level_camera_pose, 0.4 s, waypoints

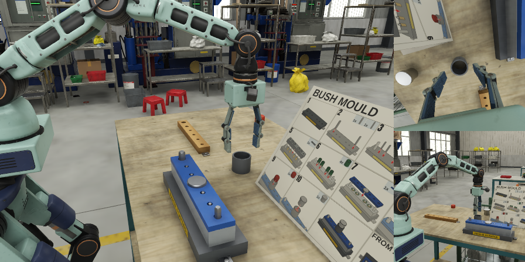R 129 342 740, 1 100 0, -95 1 -32, 80. Base. Camera 431, 0 38 93, 100 1 0
R532586435501600500405501468080 B500500500

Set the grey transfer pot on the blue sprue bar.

R532596434
